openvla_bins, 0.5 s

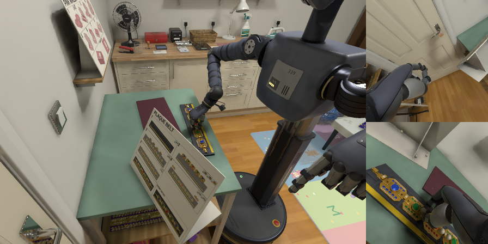R 75 31 1061, -3 78 62, -93 21 -31, 0, tips 16 37 124, 16 58 126, 7 45 65, -10 42 57, -22 41 52. L 266 117 356, -3 79 62, 93 -21 31, 0, tips 33 -78 94, 28 -110 121, 5 -40 64, -10 -38 59, -22 -37 55. Base. Camera 718, 3 -78 -62

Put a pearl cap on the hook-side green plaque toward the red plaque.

128 128 128 128 128 128 36 128 118 129 127 138 128 128 128 130 128 128 131 129 127 130 128 128 128 128 128 128 0 128 128 128 128 128 128 128 128 128 128 128 128 128 128 128 128 128 128
